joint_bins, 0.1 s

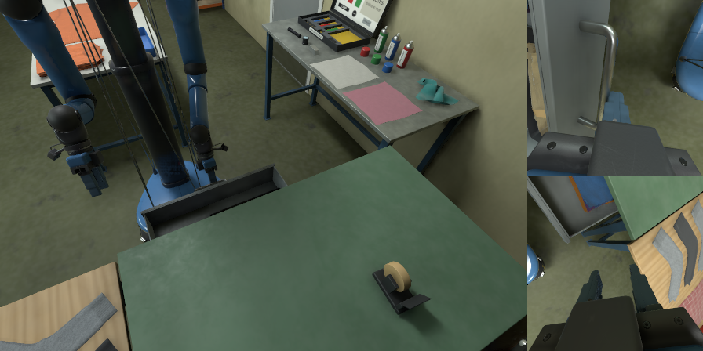R joints -1 -12 134 0 -91 -74, 442 -211 306, 50 0 -86, 84 -26 48, 44. L joints -17 -20 95 -8 -55 -70, 365 154 51, 38 0 -93, -93 0 -38, 0. Torso joints 746. Base. Camera 1111 27 1007, -56 28 -78, 43 90 2

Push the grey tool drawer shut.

128 128 128 128 128 128 119 129 131 125 126 131 128 1 128 128 128 128
